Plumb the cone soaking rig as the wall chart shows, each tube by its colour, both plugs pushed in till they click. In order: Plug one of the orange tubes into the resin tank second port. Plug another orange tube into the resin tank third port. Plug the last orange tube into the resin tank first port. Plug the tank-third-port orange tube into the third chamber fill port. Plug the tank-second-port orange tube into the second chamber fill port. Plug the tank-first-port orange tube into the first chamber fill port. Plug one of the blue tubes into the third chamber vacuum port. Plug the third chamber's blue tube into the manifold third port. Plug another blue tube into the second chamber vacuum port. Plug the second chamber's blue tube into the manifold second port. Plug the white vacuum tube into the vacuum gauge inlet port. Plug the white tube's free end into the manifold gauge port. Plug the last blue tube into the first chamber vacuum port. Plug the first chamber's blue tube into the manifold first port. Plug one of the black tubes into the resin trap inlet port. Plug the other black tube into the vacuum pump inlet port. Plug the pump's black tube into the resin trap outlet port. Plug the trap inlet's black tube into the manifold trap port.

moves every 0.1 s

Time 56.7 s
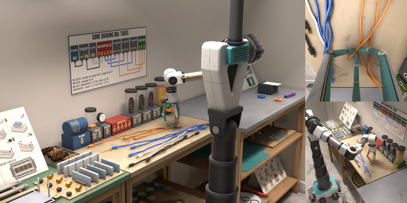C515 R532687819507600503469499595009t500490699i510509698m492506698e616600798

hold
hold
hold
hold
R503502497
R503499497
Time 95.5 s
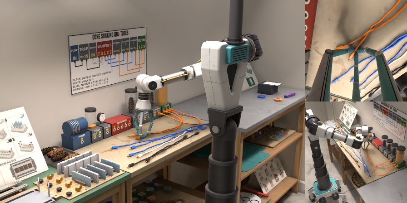C515 R488688778495600494577500436010t500486700i506504700m488507699e581597796

Ri495497500
R500499498i495497500
R500497498i495496500
R500492499t500506498i493496497m506496498
R503480501500502500500t500518493i479488489m520488491
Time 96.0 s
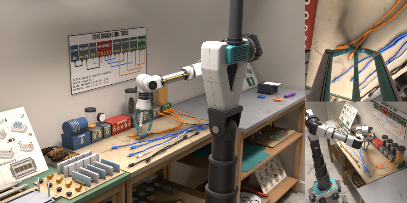C515 R489687778495600494577500436009t500485700i503502701m489507700e581596797

R507469504500506500500t500529488i467481479m532482483e511484509
R519466512499516501500t500528488i467480479e525483513
R530470519498525501500t500519493i476485487m515491493
R538477526498532502500t500514495i482489491m509494497
R539483529499535502500
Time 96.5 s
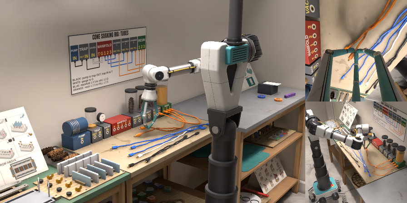C515 R497675785492599494558500418000t500488699i503502700m497502696e593590802

R536489532499536502500
R531492535499536502500t500516494i480487489m511493495
R527496537499536502500t500519493i476485487m515491493
R523497540500535502500t500516494i480487489m511493495
R520500542500535502500t500519493i476485487m515491493
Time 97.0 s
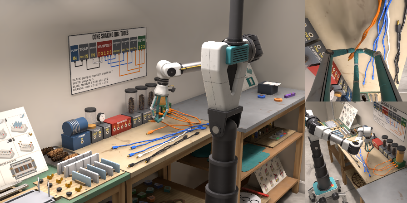C515 R510672801486599499507500400000t500488699i503503700m497502696e611589803

R518502544501535502500t500516494i480487489m511493495
R516503546501536502500t500514495i482489490m509494496e517497499
R514505547501535503500
R509508550502534503500t500516494i480487489m511493495
R502512550502531502500t500514495i481488490m509494496
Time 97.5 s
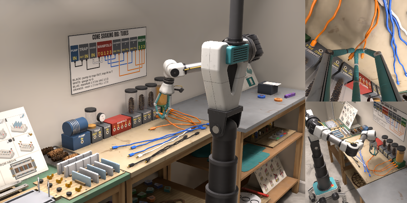C515 R516674822484598507456500410000t500488699i503503700m497502696e617588802

R491515544502523501500
R482517534501513501500
R481515522t500516494i480487489m511493495
R485510513501502500500t500514495i481488490m509494496
R491505506
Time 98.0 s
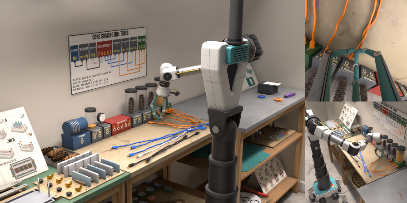C515 R511681837485598511438500422000t500488699i503503700m497503696e608592802

R495502503
hold
hold
hold
hold
R497499499
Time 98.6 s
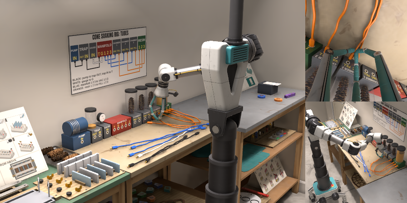C515 R510682838486598512438500422000t500488699i503503700m497503696e606593802

R494500500
R492500502
R493499502
R494498502
R496498502
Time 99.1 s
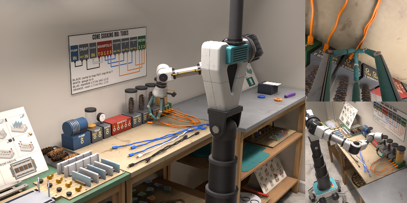C515 R507683839486598512438500422000t500488699i503503700m497503696e603594801

R496498502
R497498501
R498497501500499501500
R499495501501498501500
R499494501501498501500t500515494i480487489m511493495
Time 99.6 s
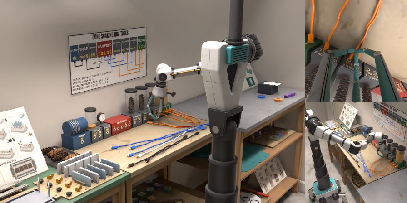C515 R506682840485598512439500421000t500488699i503503700m497503696e602594801

R498494501501498501500t500518493i476485487m514491493
R496495502t500521491i472483484m518489491
R495496503t500524490i469481481m521487489
Rt500527489i466479479m524485487
Rt500529487i462477476m527483485
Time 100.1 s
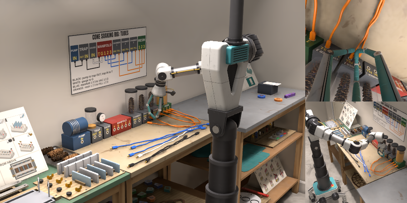C515 R505681841484598512440500420000t500489699i503503700m498503695e602593801

hold
hold
R498496499
R497496500501501501500
R495495501t500497501i499499499m496501504
R492496503t500498501i497498499m493502504
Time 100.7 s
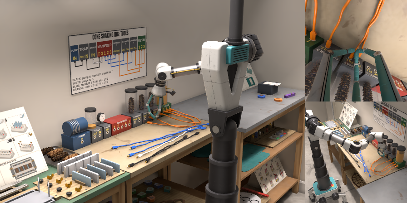C515 R505681842484598512439500421000t500488699i504503700m498502696e602593801

R489496505t500511497i483490492m507495498
R489497505t500520492i471484485m518488490
R493498504t500516494i478488489m517489492
R494498503i476487487m515489492
R499499500t500515494i473486486m514490493
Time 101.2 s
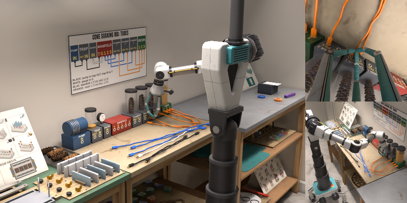C515 R503680843484598512439500421000t500490698i506501701m500502696e598593801

R503500497t500516494i470485485m514489493
R505501496t500517493i469485484m515489492
R505501496t500518493i468484483m517488491
Rt500519492i467484482m518488490
Rt500515494i469486483m518489491
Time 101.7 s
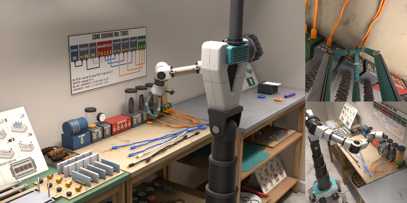C515 R504680842483598513439500421000t500494696i505499700m500502696e601593801

Rt500510497i476490488m511492495
Rt500497503i496501499m497500504
hold
Rt500500502
R501502498t500502501m503497500
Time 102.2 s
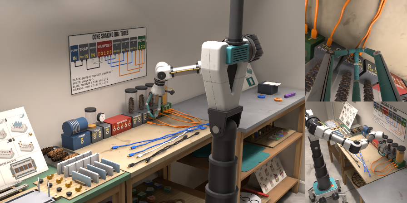C515 R504680842483598513439500421000t500492699i505501701m496504700e601593801

Rt500495501i506505499m492503500
Rt500490500i508507498m488505499
Rt500488501m487505499
Rt500494501m493503500
Rt500501500
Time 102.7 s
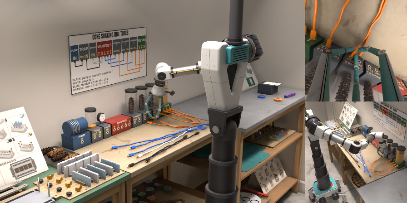C515 R504681842484598513439500421020t500481700i513508699m487508698e601593801

hold
Rm496501501
R500500498500499500500
R501501497499498500500m496501502e499497501
R502503497499496499500m496501502
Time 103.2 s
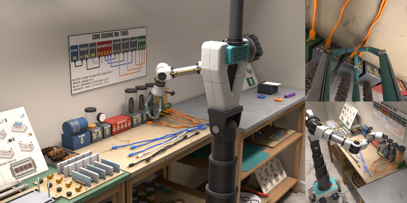C515 R504681842483598512440500420020t500484699i513508699m485509700e602593801

R503503498
R503503498500497499500
Rm501499499
Rm503499499
hold
R500499498m503499499
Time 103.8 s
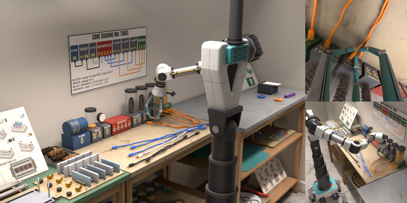C515 R505683842484598511443500418020t500484699i513508699m485509700e602593802

hold
Rm502498499
Rm502498500
hold
Rt500503500i498499500m500499500
R501498498t500505500i496498500m499500500
R500497498t500505500
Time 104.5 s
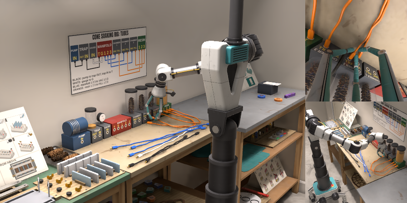C515 R505683841484598511443500418016t500487699i512507699m486508700e602593801

Rt500505500i497498500
Rt500505500i496497500
R500498498t500501500
Ri495497500
Ri494496499
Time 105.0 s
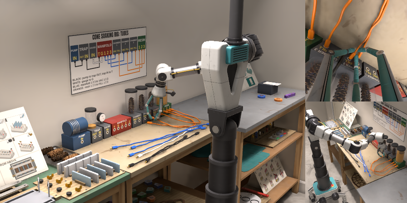C515 R505682841484598511443500418014t500488700i509506700m485509700e602593802

Ri494496499
R500498499i494496499
R499498499i494496499
Ri493495499
Ri493495499
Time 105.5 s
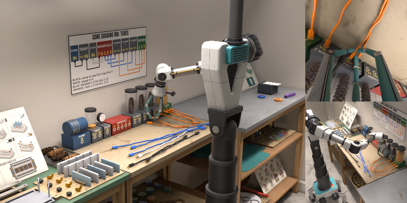C515 R505682841484598511443500418011t500488700i505504701m485509700e602593802

Rt500508497i491494495m508496497
Rt500520492i477486487m522487491
Rt500530487i465479478m533480483
Rt500531486i463477476m531480483
R500498499m525482485
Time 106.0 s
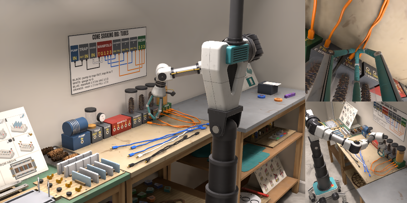C515 R505682841484598511443500418000t500491699i503503700m499504695e601593802

R501497498500499500500
hold
R501496499m524483486
R499496499
R498497500
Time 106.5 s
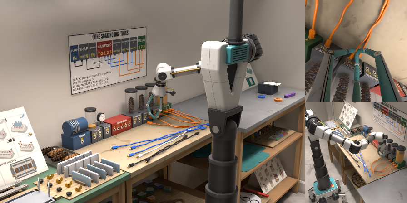C515 R505682842484598511443500418000t500491699i503503700m499504695e602592802

R495497501
R493497503
R491496504500500500500
R491494504
hold
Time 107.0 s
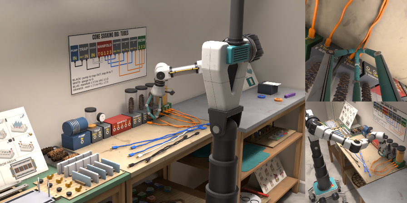C515 R505682842485598510443500418000t500491699i504503700m499505695e599592801

R492494502
R491496502
R491498502
hold
R492499503
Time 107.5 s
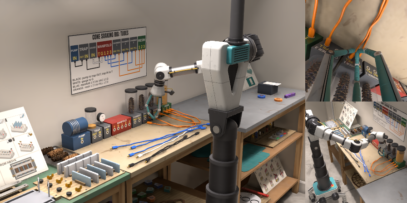C515 R504682842485598510443500418000t500491699i503503700m499505695e598593801

R493498504
R495497504
R496495504
R495494504
R494494503
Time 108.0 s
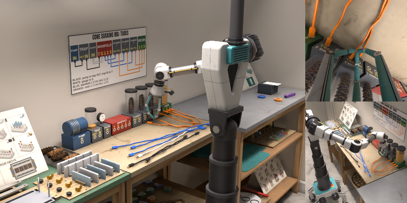C515 R504682843485598510443500418000t500491699i504503700m499505695e598593801

R493493502
hold
R492495502
R494496501
R498497499i462477476
R500498498
R501498498
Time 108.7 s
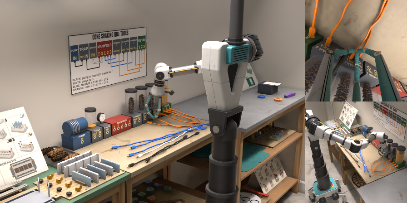C515 R504682843485598510443500418000t500491699i503503700m499504695e599593801

R501498498
hold
hold
Rt500529487i464478477m523483487
Rt500508496i485490491m504494498
R500497498t500468504i529515503m465517507
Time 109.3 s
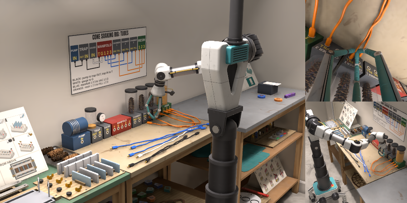C515 R504682842484598511443500418000t500490699i504503700m499504695e600593801

Rt500441502i557532501m441531505
Rt500442502i559533501m442531504
Rt500464497i540523496m437531495
Ri515509497m438528490
Rm436528485
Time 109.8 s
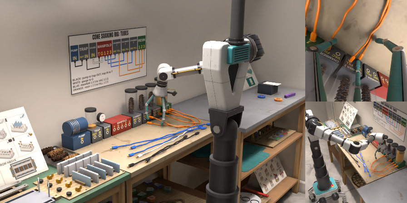C515 R507683842485598511444500417119t500424701i566538700m466529704e602593801

Rm435527481
Rt500498499m435519481
Rm437516481
Rt500498499m437514481
Rm436513481
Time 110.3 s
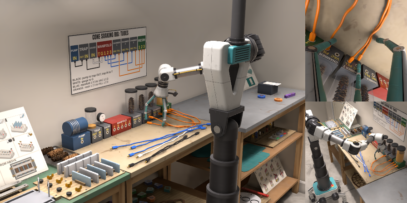C515 R508683841483598511446500416132t500422699i568540700m455539703e603593801

Rt500498500m436513481
Rm437512481
R483493504499504499500m439514480
Rm438513480
R483492504m438512480
Rm437511480
R484488503m437511480
R486483503m436510480
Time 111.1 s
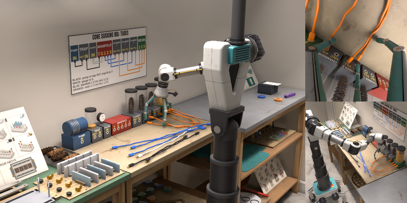C515 R508683841484598510447500415133t500421699i568540700m451536704e603593801

R488475501m436509480
R491467499m436508479
R496468491499504500500t500501500m436507480
R500469484500502501500m437507480
R498476478499497501500
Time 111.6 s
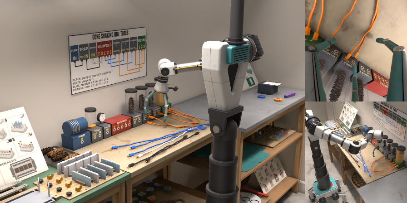C515 R510674836486599510447501415142t500421699i568540700m433531700e606590803

R495484476498491499500m447512481
R495497476497485495500m494505497
R495502476497482494500m530502511
R492502475497480494500m534504511e483496501
R493502478497480493500m527500507e482497500
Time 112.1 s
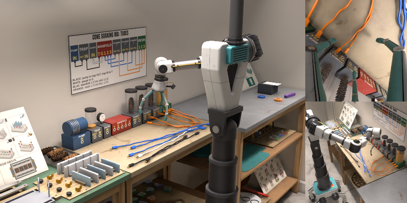C515 R507672827490599504465500406153t500421699i568540700m418539697e604588803

R493501479498480494500e482498500
R494502479498481494500m505501501
R495501482499483494500
R496501485500486495500
R497500489500490496500
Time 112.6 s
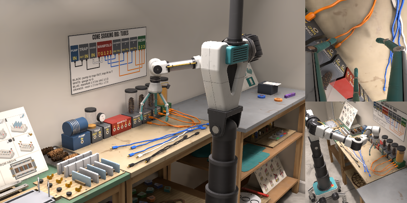C515 R505674819499600500493500400145t500421699i568540700m432539700e596588803

R498500492500494498500
R499499495500497499500
hold
hold
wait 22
R499503499
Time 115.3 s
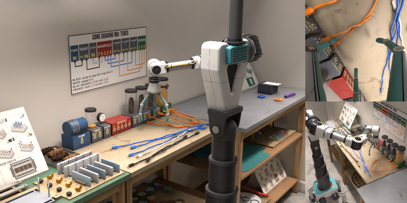C515 R505674818500600500497500400145t500421699i568540700m432539700e595588802

R498509499
R497516499
R497520500
R498522500
R499521500
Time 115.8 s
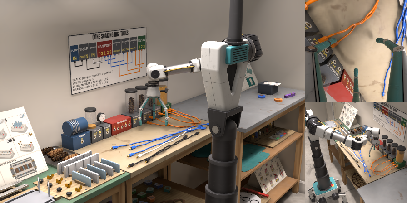C515 R504681818500600500497500400145t500421699i568540700m432539700e593591801

R500518499
R500514499
R500509499
R499505498
R498502495
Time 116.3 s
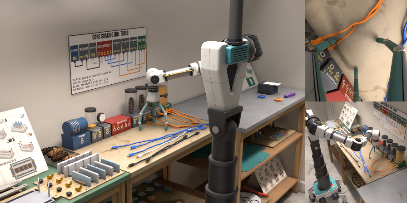C515 R503687818500600500497500400145t500421699i568540700m432539700e592594800

R497499491
R495498486
R494498483
R493499481
R494499480
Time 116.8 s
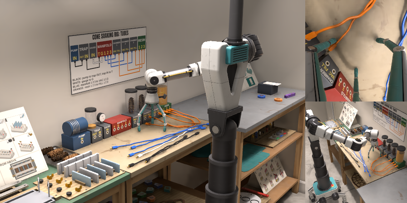C515 R501687813500600500497500400145t500421699i568540700m432539700e590595799

R495499481
R496499484
R497499489
R498499493
R499498496
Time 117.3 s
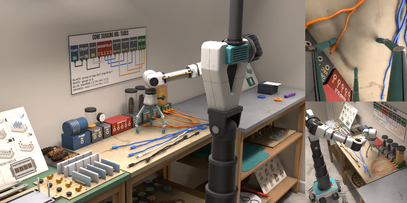C515 R500688808500600500497500400145t500421699i568540700m432539700e589596799

hold
hold
hold
R500496499t500503500i498499500m502499500e500495502
R500492499t500509500i493496500m507496500
